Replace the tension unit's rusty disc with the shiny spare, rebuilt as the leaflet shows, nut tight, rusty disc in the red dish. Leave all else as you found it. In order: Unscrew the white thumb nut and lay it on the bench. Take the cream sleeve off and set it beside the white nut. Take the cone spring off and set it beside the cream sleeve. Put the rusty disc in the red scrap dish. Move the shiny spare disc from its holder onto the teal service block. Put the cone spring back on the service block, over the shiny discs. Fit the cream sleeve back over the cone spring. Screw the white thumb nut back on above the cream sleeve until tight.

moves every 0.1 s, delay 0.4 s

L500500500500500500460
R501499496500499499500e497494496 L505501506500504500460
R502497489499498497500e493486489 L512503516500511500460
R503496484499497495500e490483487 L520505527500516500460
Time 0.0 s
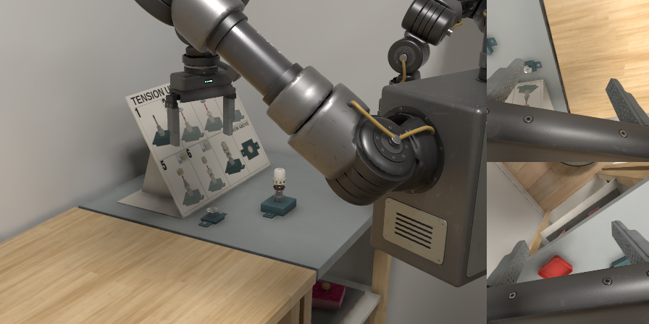C519 R584615599500600500420500440110e629532639 L481596567500600500420500440110e474517505

R504495484499497495500e488487488 L525507535500518500465
R504495484499497495500 L528509539500518500500
R503496483499497495500 L529511541500517500500
R503496483499497495500 L529512540500517500500
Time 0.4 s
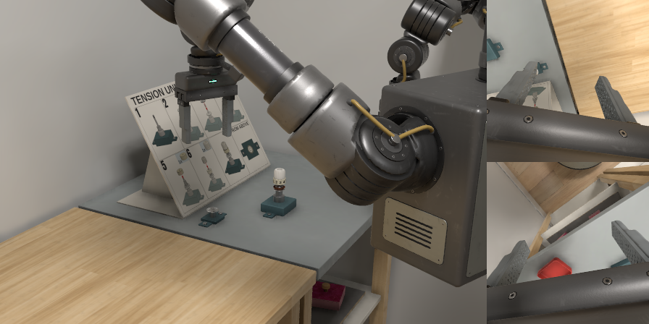C519 R585615596503600499421502439110e628529637 L484597571500600500414500449071e476517508

R503496483499497495500 L529511540501517500500
R503497487499497496500 L529512539501517500500e529506536
L528513539501517500500
L528515539500517500500
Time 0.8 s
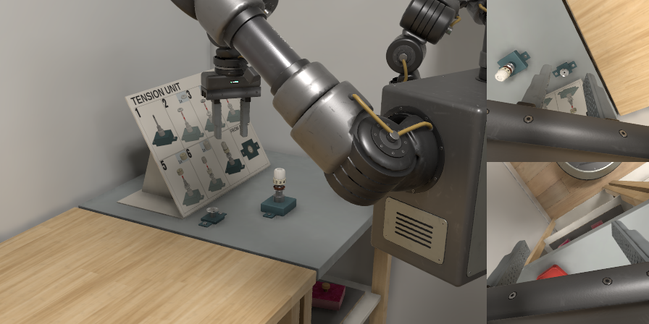C519 R586613589510599499424507435110e622525633 L496601587500600499404500472044e484518524

L528516539500517500500
L527518538501517500500
L526521536501517500500
L521522528501517500500
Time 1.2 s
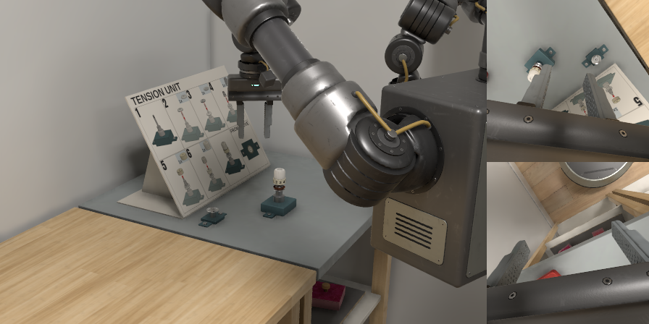C519 R587612585515599498426510433110e618523630 L508606604500600500400500498044e496522541

L514522519501517500500
L506516510500513500500
L501508503500506500500
L500501500
